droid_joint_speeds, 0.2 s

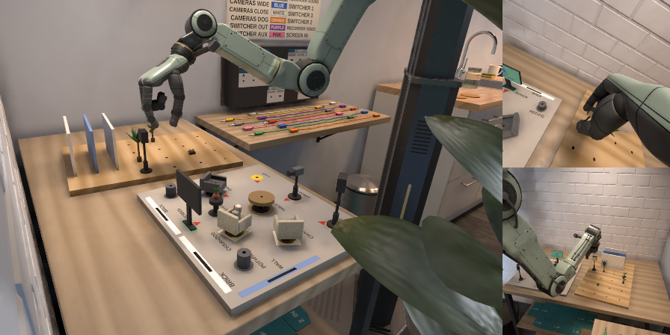R joints -34 18 100 18 -83 -9, 516 404 160, -12 13 -98, 64 77 2, 13, tips 19 33 148, 20 80 150, 8 51 88, -14 49 79. Torso joints 763. Base. Camera 60 1111 397, 27 -88 -40, -95 -32 5

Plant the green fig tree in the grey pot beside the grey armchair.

[0.48, -0.06, 0.02, 0.21, 0.02, 0.23, 0.88, 0.000, 0.000, 0.000, 0.000, 0.000, 0.000, 0.002, 0.001, 0.006, 0.000, 0.000, 0.000, 0.000, 0.000, 0.000, 0.00]
